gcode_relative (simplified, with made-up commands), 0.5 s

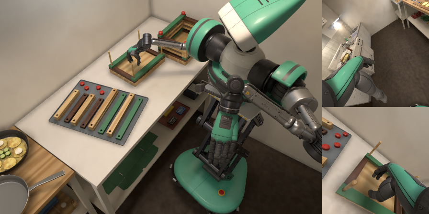R 128 -629 120, -1 0 -100, 18 -98 -1, 40, tips 15 19 125, 24 74 126, 6 75 125, -9 39 66, -21 39 59. L 409 198 450, 0 1 -100, -87 -50 0, 96, tips 15 12 123, 21 -106 124, 4 -106 125, -13 -107 122, -28 -104 102. Base. Camera 851 445 1244, -41 -48 -77, -74 67 -3

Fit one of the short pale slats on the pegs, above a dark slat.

T1 G91 G1 X120.1 Y-41.2 Z3.2 A-0.1 B-0.5 C4.2 S39.9
T1 M100 (ring) 0.0 1.1 0.8
